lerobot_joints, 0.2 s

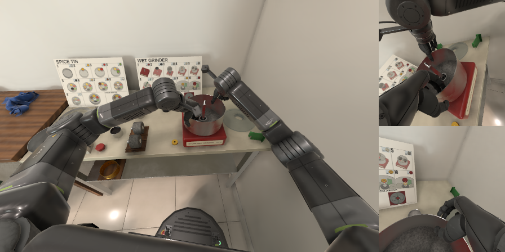R joints 66 13 -52 80 23 -89 82, 637 -57 170, 17 28 -94, 86 -51 0, 23, tips 15 27 124, 24 66 125, 6 66 125, -10 40 66, -22 39 59. L joints 71 33 -65 113 54 -80 41, 469 47 168, 0 -1 -100, -86 52 0, 24, tips 15 -27 124, 23 -67 125, 6 -66 125, -10 -41 65, -21 -39 59. Torso joints 308. Base. Head 7 47. Camera 87 10 577, 65 8 -75, 12 -99 0
{"right_j1.pos": 66.3, "right_j2.pos": 13.0, "right_j3.pos": -52.4, "right_j4.pos": 79.9, "right_j5.pos": 22.9, "right_j6.pos": -88.7, "right_j7.pos": 82.2, "right_grip.pos": 24, "right_thumb_x.pos": 14.7, "right_thumb_y.pos": 27.4, "right_thumb_z.pos": 124.2, "right_index_x.pos": 24.1, "right_index_y.pos": 65.6, "right_index_z.pos": 124.8, "right_middle_x.pos": 6.1, "right_middle_y.pos": 66.2, "right_middle_z.pos": 125.1, "right_ring_x.pos": -9.9, "right_ring_y.pos": 40.4, "right_ring_z.pos": 66.1, "right_little_x.pos": -21.6, "right_little_y.pos": 39.1, "right_little_z.pos": 59.4, "left_j1.pos": 70.6, "left_j2.pos": 33.3, "left_j3.pos": -65.4, "left_j4.pos": 112.9, "left_j5.pos": 53.7, "left_j6.pos": -79.6, "left_j7.pos": 41.2, "left_grip.pos": 25, "left_thumb_x.pos": 14.5, "left_thumb_y.pos": -27.2, "left_thumb_z.pos": 124.0, "left_index_x.pos": 23.3, "left_index_y.pos": -66.5, "left_index_z.pos": 124.9, "left_middle_x.pos": 5.8, "left_middle_y.pos": -66.0, "left_middle_z.pos": 124.8, "left_ring_x.pos": -9.7, "left_ring_y.pos": -41.1, "left_ring_z.pos": 65.0, "left_little_x.pos": -21.4, "left_little_y.pos": -38.8, "left_little_z.pos": 58.9, "t1.pos": 308.0, "forward.pos": 0.0, "left.pos": 0.0, "turn_left.pos": 0.0, "pan.pos": 6.9, "tilt.pos": 46.9}

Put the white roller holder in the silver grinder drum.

{"right_j1.pos": 67.7, "right_j2.pos": 12.8, "right_j3.pos": -51.7, "right_j4.pos": 80.0, "right_j5.pos": 23.6, "right_j6.pos": -90.3, "right_j7.pos": 81.6, "right_grip.pos": 25, "right_thumb_x.pos": 14.7, "right_thumb_y.pos": 27.6, "right_thumb_z.pos": 124.2, "right_index_x.pos": 23.9, "right_index_y.pos": 65.4, "right_index_z.pos": 124.9, "right_middle_x.pos": 6.9, "right_middle_y.pos": 66.7, "right_middle_z.pos": 125.0, "right_ring_x.pos": -10.0, "right_ring_y.pos": 40.2, "right_ring_z.pos": 65.9, "right_little_x.pos": -21.4, "right_little_y.pos": 39.1, "right_little_z.pos": 59.4, "left_j1.pos": 72.3, "left_j2.pos": 32.9, "left_j3.pos": -64.4, "left_j4.pos": 112.9, "left_j5.pos": 55.4, "left_j6.pos": -81.2, "left_j7.pos": 41.1, "left_grip.pos": 25, "left_thumb_x.pos": 14.4, "left_thumb_y.pos": -26.7, "left_thumb_z.pos": 124.2, "left_index_x.pos": 23.2, "left_index_y.pos": -66.5, "left_index_z.pos": 124.7, "left_middle_x.pos": 5.8, "left_middle_y.pos": -65.9, "left_middle_z.pos": 124.8, "left_ring_x.pos": -9.7, "left_ring_y.pos": -40.2, "left_ring_z.pos": 65.7, "left_little_x.pos": -21.2, "left_little_y.pos": -38.8, "left_little_z.pos": 59.2, "t1.pos": 308.1, "forward.pos": -0.1, "left.pos": 0.0, "turn_left.pos": 0.0, "pan.pos": 6.8, "tilt.pos": 46.9}
